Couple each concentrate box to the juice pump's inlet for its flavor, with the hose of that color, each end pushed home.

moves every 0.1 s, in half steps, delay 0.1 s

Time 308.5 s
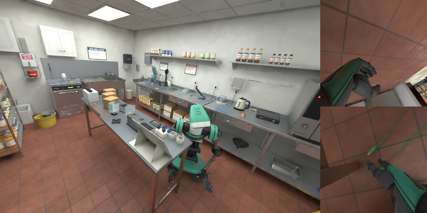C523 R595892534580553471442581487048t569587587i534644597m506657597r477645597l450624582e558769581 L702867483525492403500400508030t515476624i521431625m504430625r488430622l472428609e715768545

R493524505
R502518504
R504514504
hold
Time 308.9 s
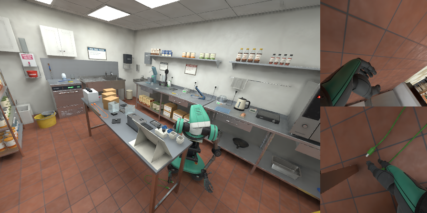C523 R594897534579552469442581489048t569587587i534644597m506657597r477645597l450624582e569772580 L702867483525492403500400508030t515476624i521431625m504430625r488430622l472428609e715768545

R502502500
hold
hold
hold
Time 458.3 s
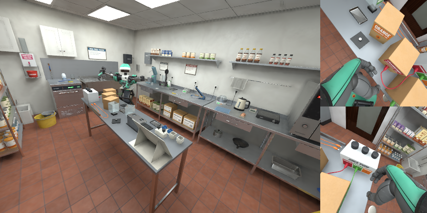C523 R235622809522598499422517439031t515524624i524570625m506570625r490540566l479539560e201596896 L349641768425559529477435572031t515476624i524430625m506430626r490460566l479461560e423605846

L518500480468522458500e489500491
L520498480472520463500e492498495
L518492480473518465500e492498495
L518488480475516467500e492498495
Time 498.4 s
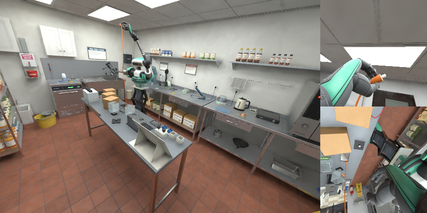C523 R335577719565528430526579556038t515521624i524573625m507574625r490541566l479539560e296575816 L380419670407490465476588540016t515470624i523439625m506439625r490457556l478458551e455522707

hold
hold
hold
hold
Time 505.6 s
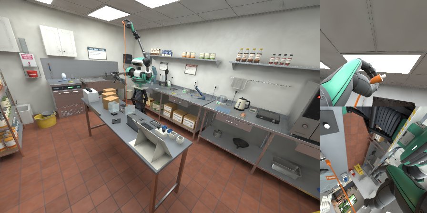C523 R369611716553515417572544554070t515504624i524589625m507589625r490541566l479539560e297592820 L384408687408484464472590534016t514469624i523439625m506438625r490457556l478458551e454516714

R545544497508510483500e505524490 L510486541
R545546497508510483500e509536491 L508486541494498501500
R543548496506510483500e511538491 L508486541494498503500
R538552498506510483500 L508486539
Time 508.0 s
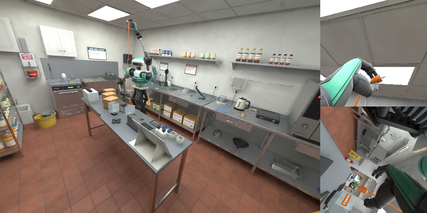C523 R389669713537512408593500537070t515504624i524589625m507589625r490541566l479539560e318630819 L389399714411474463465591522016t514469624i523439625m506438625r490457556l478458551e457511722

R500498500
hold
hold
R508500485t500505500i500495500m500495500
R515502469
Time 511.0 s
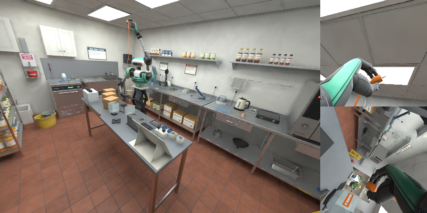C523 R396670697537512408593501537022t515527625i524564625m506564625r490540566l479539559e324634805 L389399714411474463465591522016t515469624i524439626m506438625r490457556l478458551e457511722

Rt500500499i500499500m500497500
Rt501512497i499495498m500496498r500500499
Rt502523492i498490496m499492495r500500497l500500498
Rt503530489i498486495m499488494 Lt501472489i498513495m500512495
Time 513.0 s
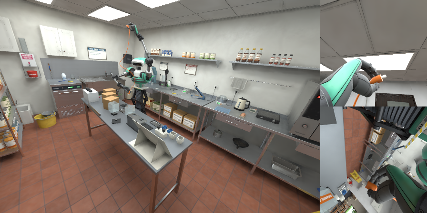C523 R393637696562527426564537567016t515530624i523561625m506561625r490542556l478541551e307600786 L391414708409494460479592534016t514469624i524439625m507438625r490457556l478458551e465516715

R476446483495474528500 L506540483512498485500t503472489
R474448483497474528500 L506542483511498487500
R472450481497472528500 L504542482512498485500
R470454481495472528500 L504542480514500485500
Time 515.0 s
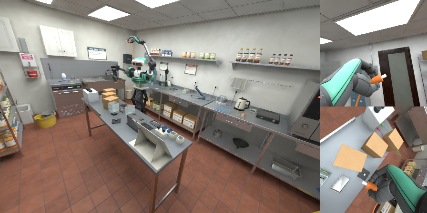C523 R347598690549585480438550560016t515530624i523561625m506561625r490543556l478541551e322554767 L397460687423553465516570570016t515469624i524439625m507438625r490457556l478458551e477526705

R404474556498478524500e465462565 L504542482512498485500
R404474554498478524500 L504540480512498485500
R404474554498478524500 L504540480511498487500
R406476555498478524500 L504540480511498487500
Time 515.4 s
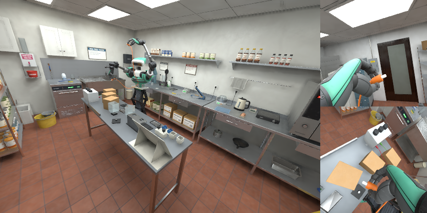C523 R326593702537591485422540548016t515530624i523561625m506561625r490543556l478541551e314546781 L397469684429563469522562575016t515469624i524439625m507438625r490457556l478458551e479528704

R406476556498478524500t503527490i498485494 L504536482511498487500
R406474556496478524500 L503530486509500489500
R404474556496478524500 L503524490507500491500
R404476556498478524500e480498574 L503520492507500493500
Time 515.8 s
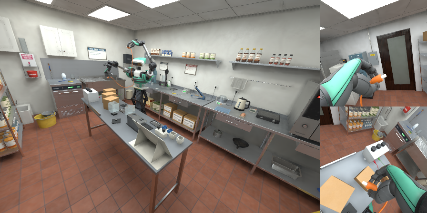C523 R306588713524596487410527533016t515530624i524561625m506561625r490543556l478541551e307544796 L398477680434571474526554580016t515469624i524439625m507438625r490457556l478458551e479530702

R406476555497478526500 L503514494505498494500
R406476555498478524500 L503510494
R410476553498480522500
R416478550498482522500
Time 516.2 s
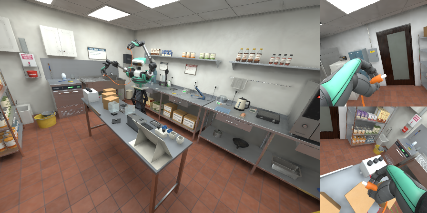C523 R286583724510599487402512517016t515530624i524561625m506561625r490543556l478541551e303545811 L399481679437574476527550582016t515469624i524439625m507438625r490457556l478458551e479531702

R438484538498486518500
R459490524497490512500
R481494510
hold
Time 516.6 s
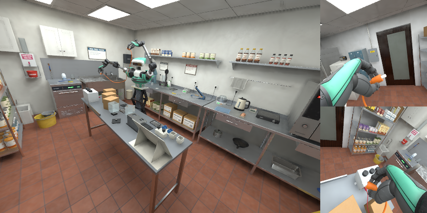C523 R272580732500599486400501507016t515530624i524561625m506561625r490543556l478541551e301549822 L399481679437574476528550582016t515469624i524439625m507438625r490457556l478458551e479531702

hold
hold
hold
hold
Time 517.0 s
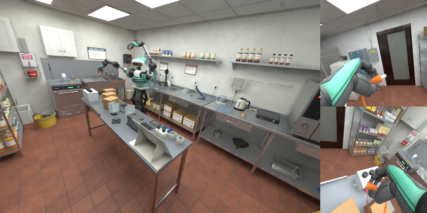C523 R271580732499599485400500506016t515530624i524561625m506561625r490543556l478541551e301549822 L399481678437574476527550582016t515469624i524439625m507438625r490457556l478458551e479531702

hold
R502500502
hold
hold
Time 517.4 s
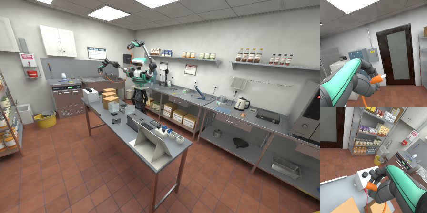C523 R271580732499599485400500506016t515530624i524561625m506561625r490543556l478541551e301550822 L399481679437574476527550582016t515469624i524439625m507438625r490457556l478458551e479531702

hold
hold
hold
hold
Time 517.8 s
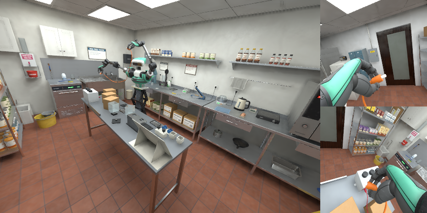C523 R271580732499599485400500506016t515530624i524561625m506561625r490543556l478541551e301550822 L399481678437574476527550582016t515469624i524439625m507438625r490457556l478458551e479531702

hold
hold
hold
hold
R500504500 L500502500
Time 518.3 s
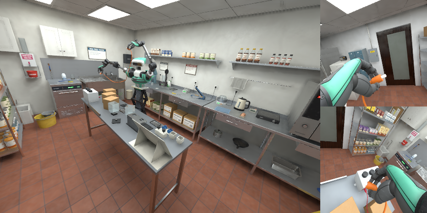C523 R271580732499599485400500506016t515530624i524561625m506561625r490543556l478541551e301550822 L399481678437574476527550582016t515469624i524439625m507438625r490457556l478458551e479531702

R500512500e496522496 L500512500e494514497
R500526500e492544495 L500526500e489530493
R500540500502500500500e491562493 L498540500e487546493
R498546500e490568495 L498546498e491550493
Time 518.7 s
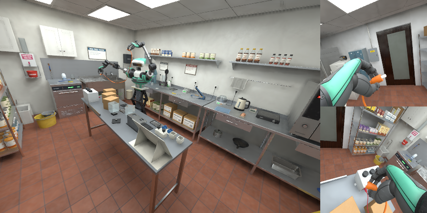C523 R271584732499599486400500506016t515530624i524561625m506561625r490543556l478541551e300554822 L399485679437574476527550582016t515469624i524439625m507438625r490457556l478458551e479534701

R498556500e490572495 L498556498e495556489
R500552500e492566497 L500552500e495552491
R500548500e492560495 L500548500e493550493
R500544500e494558495 L500542500e490546495
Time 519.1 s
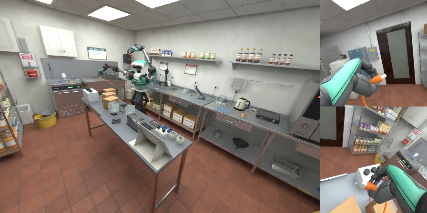C523 R271595732499599486400500506016t515530624i524561625m506561625r490543556l478541551e298568821 L398496678437574476527550582016t515469624i524439625m507438625r490457556l478458551e478545698

R500542500e494558495 L500542500e490546495
R500542500e492558495 L500542500502500498500e490546495
R500544500e492558495 L500544500e493546493
R500540500e492554495 L500540500e493544493
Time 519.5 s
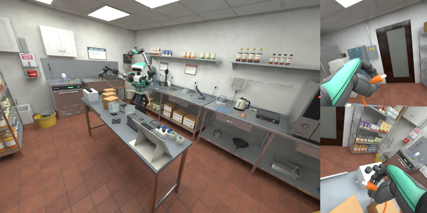C523 R271604732499599486400500506016t515530624i524561625m506561625r490543556l478541551e297580820 L398505678438575477528549583016t515469624i524439625m507438625r490457556l478458551e476555697

R500540502e494552495 L500540500e495544493
R500542500e492554495 L500542500t504472489i497513495m499513494e495546491
R500540500e493552493 L502538500e495544493
R500540500e493554493 L502540500e495544491
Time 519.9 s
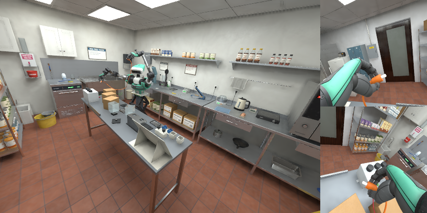C523 R271613732499599486400500506016t515530624i524561625m506561625r490543556l478541551e296591819 L398514678438575477528549583016t516469624i524439625m507438625r490457556l478458551e475564696

R500538502e492552495 L500540500e493544491
R502538502e492552495 L500538502e493542491
R502534502e493552493 L502534502e493540493
R502528502e493552489 L504526504e488534497
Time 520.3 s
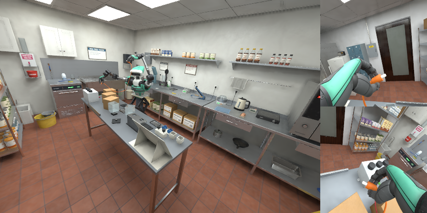C523 R271621732499599486400500506016t515530624i524561625m506561625r490543556l478541551e294602818 L398522678438575477528549583016t516470624i524439625m507438625r490457556l478458551e473573694

Re493540489 L504514504498500500500e488524499
L502502504
hold
R502500502
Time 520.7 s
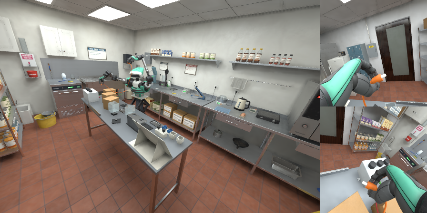C523 R271624732499599486400500506016t515530624i524561625m506561625r490543556l478541551e293610817 L398525678438574476528550582016t516470624i524439625m507438625r490457556l478458551e471577694

Rt504527490i497484494m500487494
hold
hold
hold
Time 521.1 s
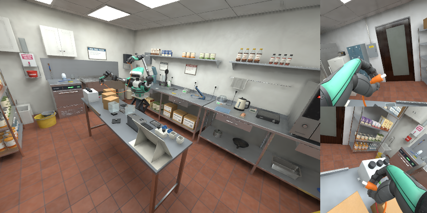C523 R271624733499599486400500506016t515530624i523561625m506561625r490543556l478541551e293610817 L399525679438574476528550582016t516470624i524439625m507438625r490457556l478458551e471577694

hold
hold
hold
hold
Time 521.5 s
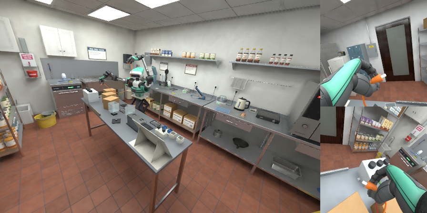C523 R271624732499599486400500506016t515530624i523561625m506561625r490543556l478541551e293610817 L399525679438574476528550582016t516470624i524439625m507438625r490457556l478458551e471577694

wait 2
R495502514500502498500 L495508506504496498500t502472489
R487506529500506498500 L489516513509490495500
R476510552498510496500 L478524522513484487500
R469514567499512494500 L471532527518480484500e476472520
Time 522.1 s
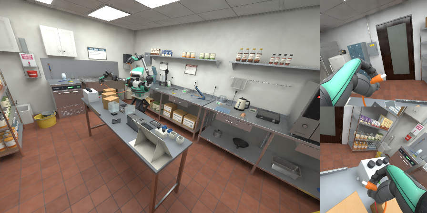C523 R270624735500599486400501508016t515530624i523561625m506561625r490543556l478541551e293610819 L398526679439576476526547584016t516470624i524439625m507438625r490457556l478458551e470577694

R464518577499514494500 L467538531522476482500e477468526
R464522579499516494500 L469542531526474483500e477466530
R463524581499516494500 L469542531528474485500e473466531
R464526579499516492500 L469542529528474487500e471470531
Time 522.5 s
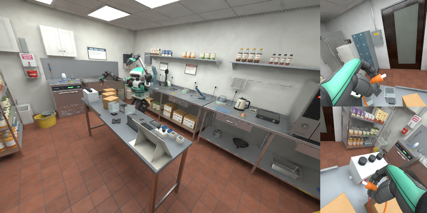C523 R263628749502599484402505518016t515530624i523561625m506560625r490543556l478541551e294614831 L392534685452586480516531594016t516470624i524439625m507438625r490457556l478458551e465570699

R462528576499516494500 L467542529528474487500e478468538
R462530576499516494500 L467544529527474489500e485464545
R462532576499516494500 L469542529529474491500e487466547
R462534574497516494500 L471542529529476493500e483470545
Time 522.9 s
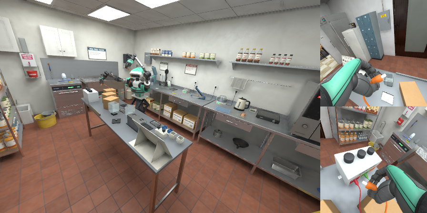C523 R255634765505598483405510529016t515530624i523561625m506560625r490543556l478541551e298618843 L385544691463592490500511599016t516470624i524439625m507438625r490457556l478458551e461563706

R460538572497516494500t502527490 L471542527531476493500e480476540
R460542570497516494500 L471544525531474495500e478480534
R461546568497516494500 L471544527530474497500e477484528
R461548566496516496500 L471544527530474499500e478490520
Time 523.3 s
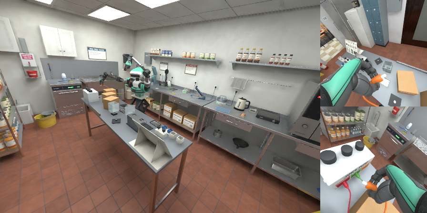C523 R247641780508598479409515539016t515530624i523561625m506561625r490543556l478541551e303621852 L379553698467594504482489598016t516470624i524439625m507438625r490457556l478458551e457558715

R461552562496516496500 L471544527530474501500e477496510
R462556558496516496500 L471546527530474503500e478502500
R463562550497516494500 L471546527530474505500e483506492
R463568546497516494500 L473546527530476505500e486510484
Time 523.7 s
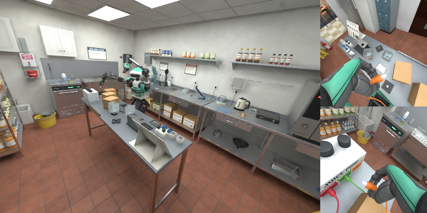C523 R239652793509597475415520549016t515530624i523561625m506560625r490543556l478541551e307622858 L373562704464592518464469588016t516469624i524439625m507438625r490457556l478458551e452557717

R464572538496516496500 L473544527529476507500e488514477
R466576535496516496500 L473546527529474509500
R469578525496516498500 L473546529529474511500
R472580515494516497500 L475546530529474513500t502473489
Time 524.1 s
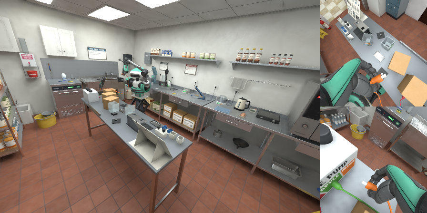C523 R231667801510595472422525557016t515530624i523561625m506560625r490543556l478541551e308623859 L367571710455585529452450572016t515469624i524439625m507438625r490457556l478458551e450559713

R475580505494516497500 L477544528527476513500
R480572498496514498500 L479540526523478512500
R486556495498510498500 L484530520517484510500
R492536495498506498500 L489520513511490509500
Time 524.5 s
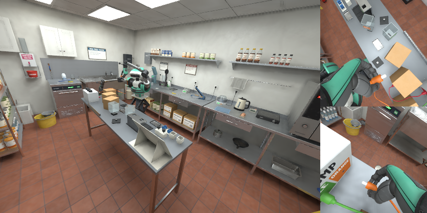C523 R226683803510594468429529564016t515530624i523561625m506560625r490543556l478541551e306623857 L361580716442574534446434552016t515469624i523439625m507438625r490457556l478458551e452562709

R496516498498504500500 L495508506506494505500
L500502502
hold
hold
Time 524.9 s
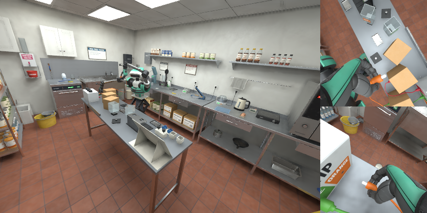C523 R225688802509594466432531566016t515530624i523561625m506560625r490543556l478541551e305624855 L359583718437570535446429546016t515469624i523439625m507438625r490457556l478458551e453563707

R500500500
hold
hold
L500498498
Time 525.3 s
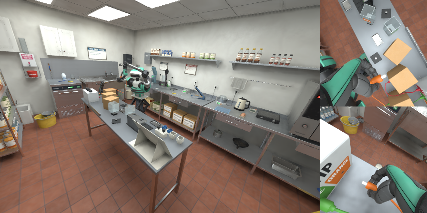C523 R225688802509594466432531566016t515530624i523561625m506560625r490543556l478541551e305624855 L359583718437570535446429546016t515469624i523439625m507438625r490457556l478458551e453563707

hold
hold
hold
hold
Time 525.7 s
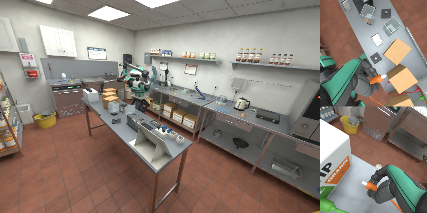C523 R225688802509594466432531566016t515530624i523561625m506560625r490543556l478541551e305624855 L359583718437570535446429546016t515469624i523439625m507438625r490457556l478458551e453563707

L502500500
hold
hold
R498500498
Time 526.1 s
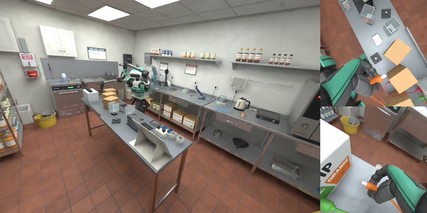C523 R225688802509594466432531566016t515530624i523561625m506560625r490543556l478541551e305624855 L359583718437570535446429546016t515469624i523439625m507438625r490457556l478458551e453563707

R489504489498500502500
R480508478
R468512464496500504500t501527490i498485494
R460512458496500504500
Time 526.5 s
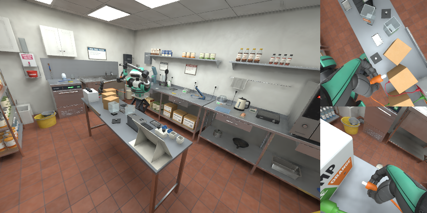C523 R223689800509593465432531566016t515530624i523561625m506560625r490543556l478541551e303624852 L359583718437570535446429546016t515469624i523439625m507438625r490457556l478458551e453563707

R464508462496500504500
R473504471498502504500
R480500480498502504500
R486498482498500504500
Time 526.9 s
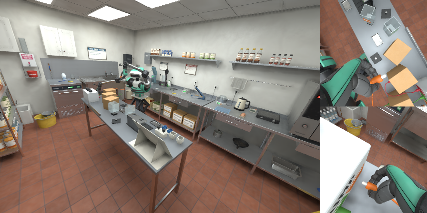C523 R216691792507593463431531566016t514530624i523560625m506561625r490543556l478541551e299625844 L359583718437570535446429546016t515469624i523439625m507438625r490457556l478458551e453563707

R491498491
R496500496
hold
hold
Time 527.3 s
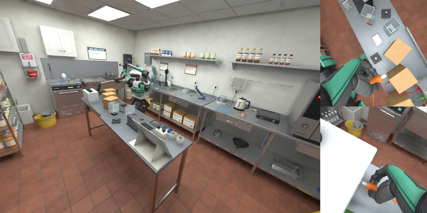C523 R213691790505592462431531565016t514530624i523560625m506561625r490543556l478541551e298625841 L359583718437570535446429546016t515469624i523439625m507438625r490457556l478458551e453563707

hold
hold
hold
R500498502
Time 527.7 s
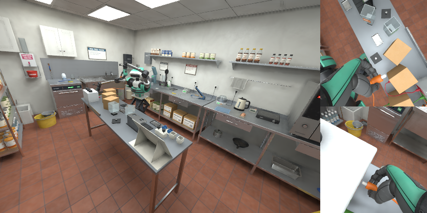C523 R213691790505592462431531565016t514530624i523560625m506561625r490543556l478541551e298625841 L359583718437570535446429546016t515469624i523439625m507438625r490457556l478458551e453563707

hold
hold
hold
hold
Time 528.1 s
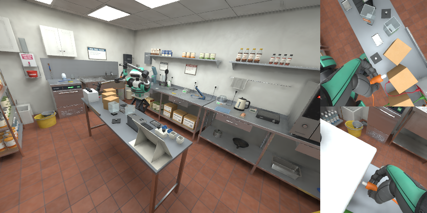C523 R213691790505592462431531565016t514530624i523560625m506561625r490543556l478541551e298625842 L359583718437570535446429546016t515469624i523439625m507438625r490457556l478458551e453563707

hold
hold
Rt503527490
hold
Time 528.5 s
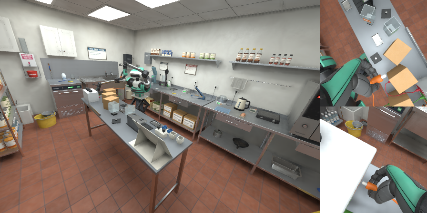C523 R213691790505592462431531565016t514530624i523560625m506561625r490543556l478541551e298625842 L359583718437570535446429546016t515469624i523439625m507438625r490457556l478458551e453563707

hold
R498500496
R495500493
R493498491
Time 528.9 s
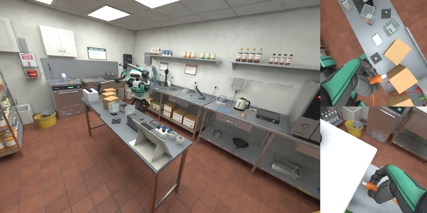C523 R213691790505592462431531565016t515530624i523560625m506560625r490543556l478541551e298625841 L359583718437570535446429546016t515469624i523439625m507438625r490457556l478458551e453563707

R493498491
R493498491
R493500493
R493498491
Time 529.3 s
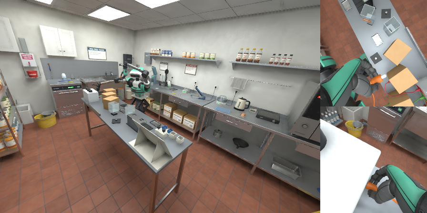C523 R212691788506592462431531565016t514530624i523560625m506560625r490543556l478541551e297625839 L359583718437570535446429546016t515469624i523439625m507438625r490457556l478458551e453563707

R493498489
hold
hold
hold
